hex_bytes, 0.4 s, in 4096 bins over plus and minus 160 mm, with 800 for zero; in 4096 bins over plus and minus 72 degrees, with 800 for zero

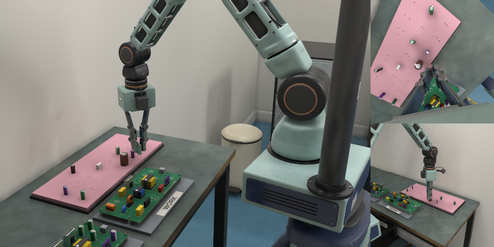R -141 562 1173, -1 100 1, 90 0 44, 13. Base. Camera 630, 0 39 92, 100 0 0

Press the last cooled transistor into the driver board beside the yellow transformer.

41668B8077FC7F5C21FFF800800800
